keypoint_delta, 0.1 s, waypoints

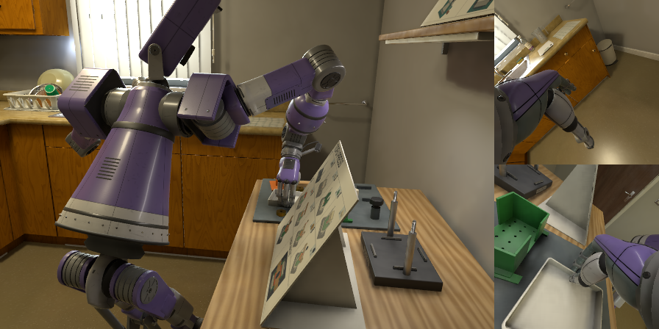R 143 465 1137, 0 100 -1, -27 -2 -96, 1, tips 15 38 125, 21 55 125, 4 54 126, -13 53 122. L -325 349 1550, 0 100 0, -37 0 -93, 96, tips 15 12 123, 21 -106 124, 4 -106 125, -13 -107 122. Base. Camera 1356, 0 29 96, 100 -2 0

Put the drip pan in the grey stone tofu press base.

R500470499499500498501500506t503527487i499486494m500492496r500495498 L500500500500501500500501500 B500500500
